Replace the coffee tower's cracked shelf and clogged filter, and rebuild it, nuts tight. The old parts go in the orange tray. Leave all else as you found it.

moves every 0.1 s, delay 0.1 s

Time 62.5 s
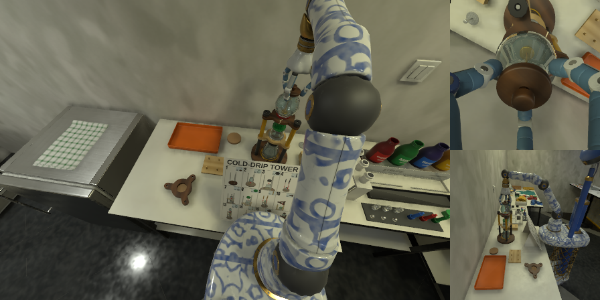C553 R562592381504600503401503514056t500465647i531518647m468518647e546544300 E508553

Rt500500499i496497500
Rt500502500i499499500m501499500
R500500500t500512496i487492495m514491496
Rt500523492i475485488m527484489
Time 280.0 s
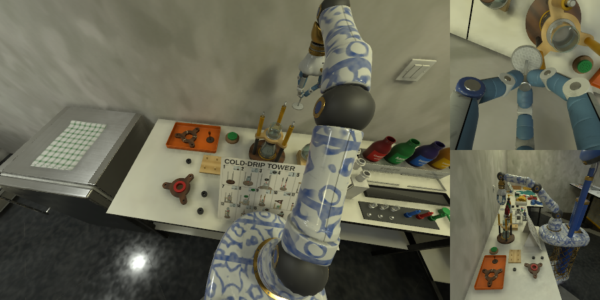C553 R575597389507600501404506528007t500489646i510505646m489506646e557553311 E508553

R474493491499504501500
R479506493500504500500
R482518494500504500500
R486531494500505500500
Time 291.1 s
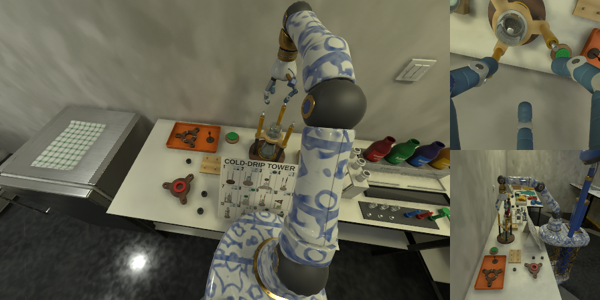C553 R550604390501600500409501542066t500459647i535520647m465520647e548549308 E508553

R469537519
R471541519500500501500
R473543518
R474543517
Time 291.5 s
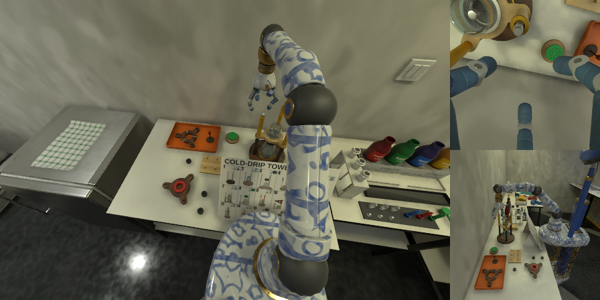C553 R537620398500600500409501542068t500458647i536521647m464521647e544557316 E508553

R475544515
R477545515
R478545515
R479546514
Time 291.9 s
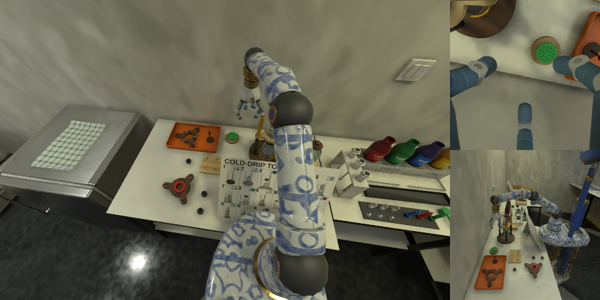C553 R527639405500600500409501542068t500458647i536521647m463521647e539566323 E508553

R479547513
R481548513
R482549512
R484548511
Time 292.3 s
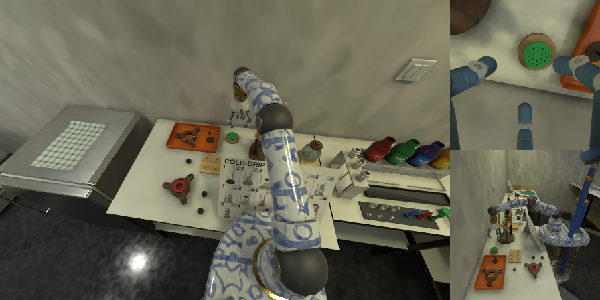C553 R518659410501600500409501542068t500458647i536521647m463521647e534580330 E508553

R487545509
R491540506
R496529503
R498518502
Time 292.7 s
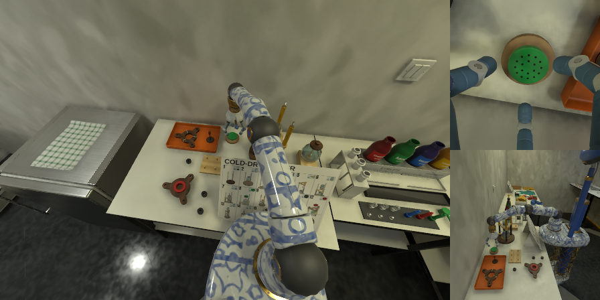C553 R514676413501600500409501542068t500458647i536521647m463521647e530595335 E508553

R499507501
R500502500
hold
hold
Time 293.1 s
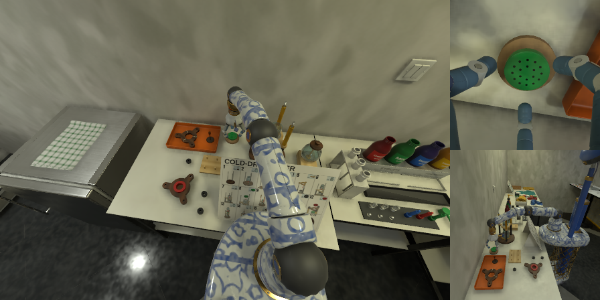C553 R513680413500600500409500542068t500458647i536521647m463521647e530598336 E508553

R499505501
R497511501
R498515500
R499513500
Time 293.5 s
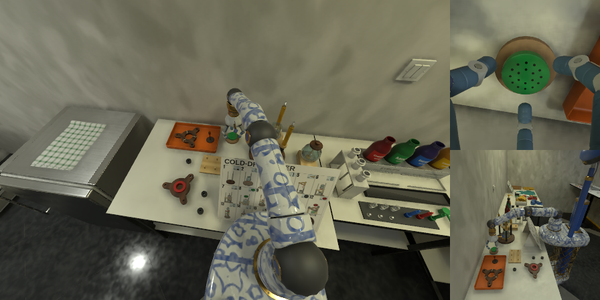C553 R512684413500600500409500542068t500458647i536521647m463521647e529600336 E508553

R500508500
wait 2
Rt500503500i497499500m503498500
R501500500t500505500i495498500m505497500
Rt500505500
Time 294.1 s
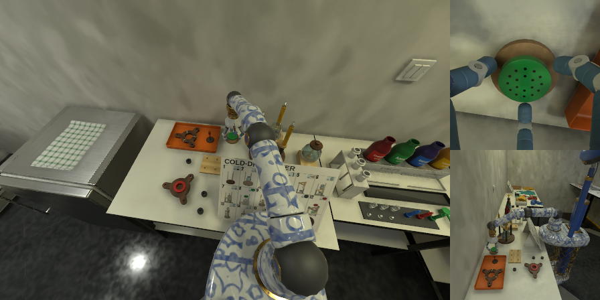C553 R512686414500600500409500542067t500458647i536521647m464521647e529603336 E508553

Rt500505500i496497500m505497500
Rt500505500i496497500m505497500
Rt500505500i496497500m505497500
Rt500501500i499500500m502499500
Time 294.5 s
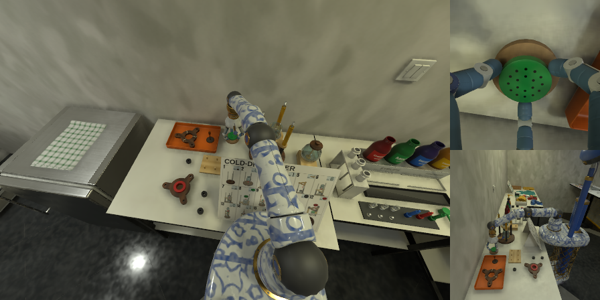C553 R512687414500600500409500542056t500464647i532518647m469518647e529603336 E508553

Rt500505499i493496498m507496498
Rt500510497i487492495m513493495
Rt500514495i482489493m518490492
Rm517490493
hold
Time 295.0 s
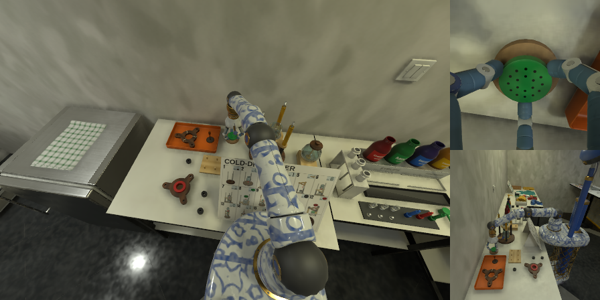C553 R512687414500600500409500542051t500466647i530517646m471516646e529603336 E508553

Rm516491494
hold
hold
R500493500
R500486500
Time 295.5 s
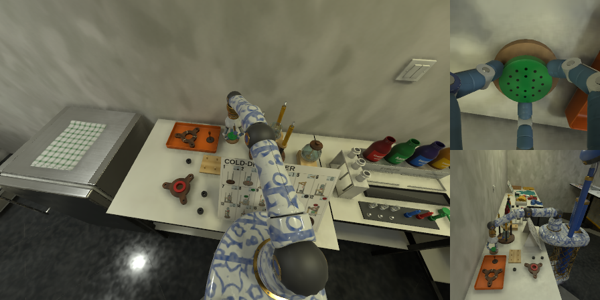C553 R512686414500600500409500542051t500467646i530517646m472516646e529603336 E508553

R500475499
R502465498
R505455496
R508448493
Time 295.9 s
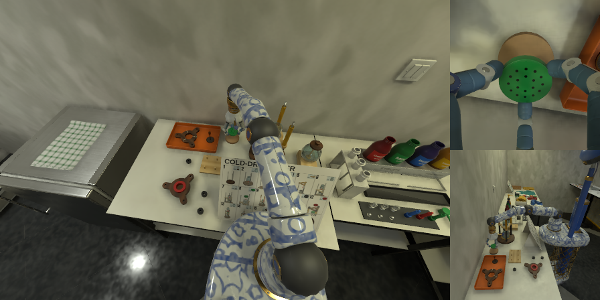C553 R513675413500600501409500542051t500467646i530517646m472516646e530596335 E508553

R512446491
R515446490
R517447489
R518447487
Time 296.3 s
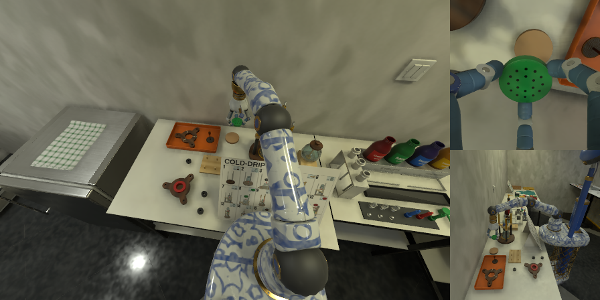C553 R518652410500600501409500542051t500467646i530517646m472516646e533580330 E508553

R521449486
R523450485
R524452484
R525452483
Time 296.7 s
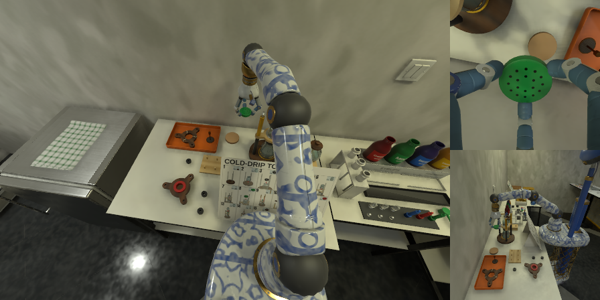C553 R527631404500600501409500542051t500467646i530517646m472516646e538567323 E508553

R527454482
R529455481
R532458480499501499500
R533462479
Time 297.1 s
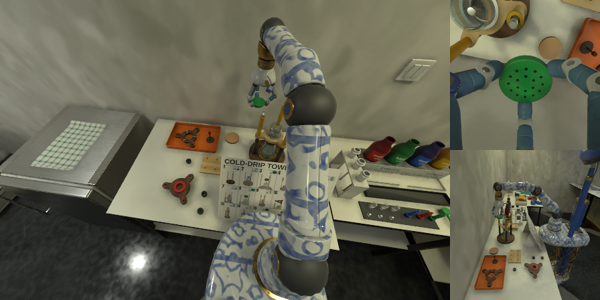C553 R539611396500600501409500542051t500467646i530517646m472516646e543557316 E508553

R533470479
R531480479
R527493483
R522506487e504489486
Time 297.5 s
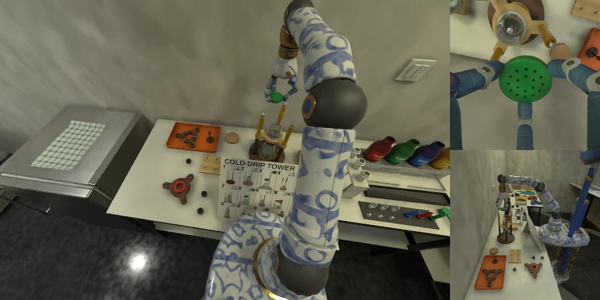C553 R552600388500600500410500543051t500467646i530517646m472516646e549549308 E508553

R516521491e502492489
R511532493
R506538496
R502540499
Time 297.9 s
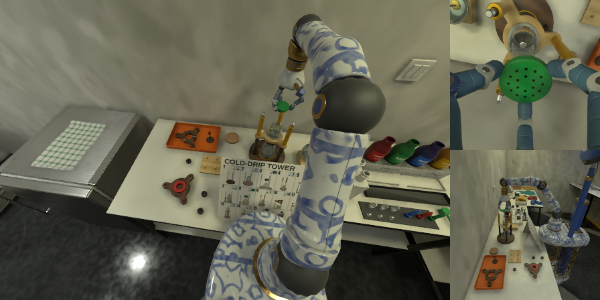C553 R559610384500600500410500543051t500467646i530517646m472516646e551546303 E508553

R500540500
R500537500
R501528500
R500518500
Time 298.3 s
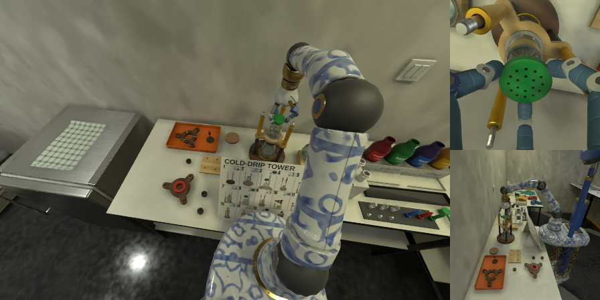C553 R559626384501600500410501543051t500467646i530517646m472516646e551547304 E508553

R500509500
hold
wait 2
R500500500
R501501500501500501500
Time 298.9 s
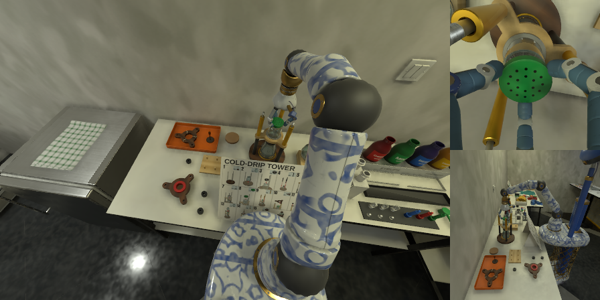C553 R559630384501600500410501543051t500467646i530517646m472516646e551547305 E508553

R501503500
R501504500
R500505501
R500505500
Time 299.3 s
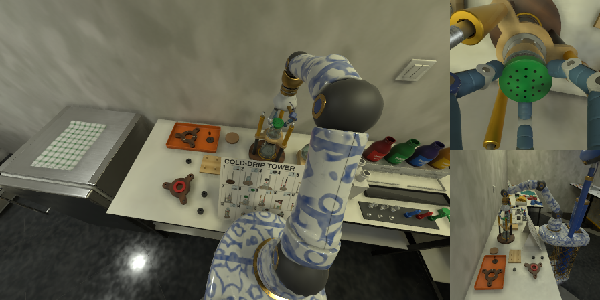C553 R559631384500600501410499543051t500467646i530517646m472516646e552547305 E508553

R500504500
R500503500
R500504500
R500505500
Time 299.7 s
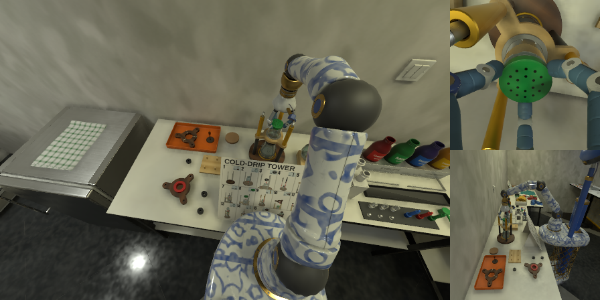C553 R559633384500600501410500543051t500467646i530517646m472516646e552548305 E508553

R500504500
R500503500
R500502500
hold
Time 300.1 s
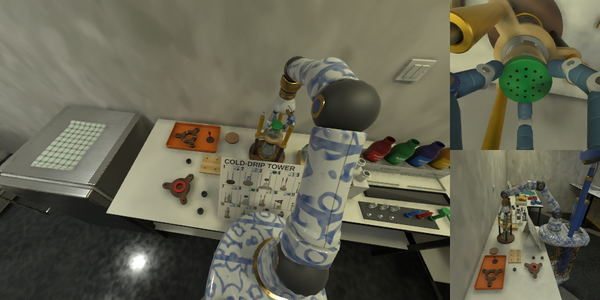C553 R559635384500600501410500543051t500467646i530517646m472516646e552548306 E508553

R500501500
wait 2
R500500500t500507499i491495498m508495498
R500499500500499500500t500500501i499500500m501500500
Rt500499500i501500500m499500500
Rt500499500i501501500m499501500
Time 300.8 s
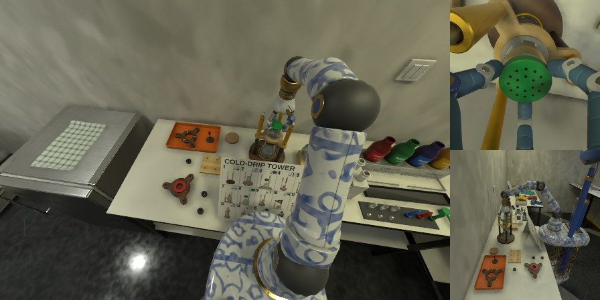C553 R559635384500600501409500542053t500465647i531518647m471517647e552548306 E508553

Rt500498499i502501500m499501500
Rt500497500i502501500m498501500
Rt500494500i505503500m494503500
Ri504502500
hold
R500498500
